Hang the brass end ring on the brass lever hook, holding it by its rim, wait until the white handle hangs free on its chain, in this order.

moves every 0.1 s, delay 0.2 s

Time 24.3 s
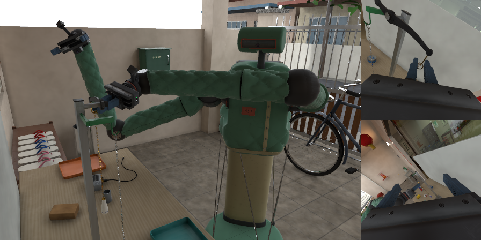C519 R394515499516509402409540489110e417628578 L437557432442524422419478554017e591541442

hold
hold
hold
hold
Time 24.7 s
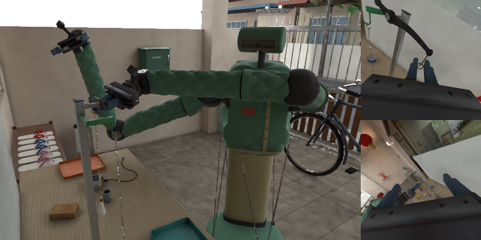C519 R394515499516509402409540489110e417628578 L437557432442524422419478554017e591541442

hold
hold
hold
hold
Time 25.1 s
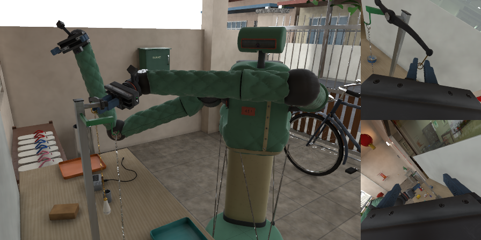C519 R394515499516509402409540489110e417628578 L437557432442524422419478554017e591541442

hold
hold
hold
hold
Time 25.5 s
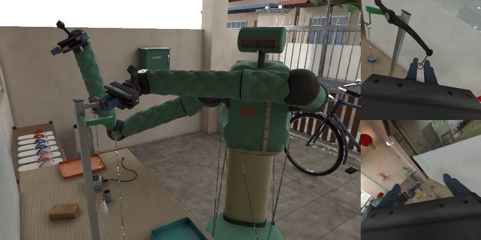C519 R394515499516509402409540489110e417628578 L437557432442524422419478554017e591541442

hold
hold
hold
hold
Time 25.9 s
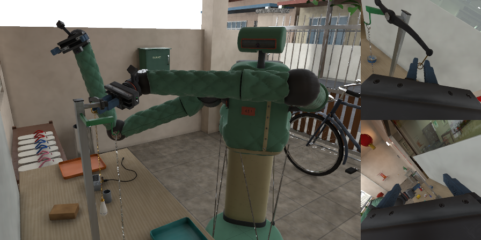C519 R394515499516509402409540489110e417628578 L437557432442524422419478554017e591541442

hold
hold
hold
hold
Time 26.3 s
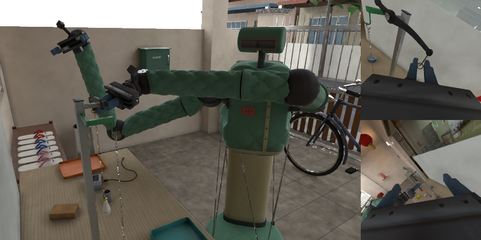C519 R394515499516509402409540489110e417628578 L437557432442524422419478554017e591541442

L502498501500500500521
hold
hold
hold
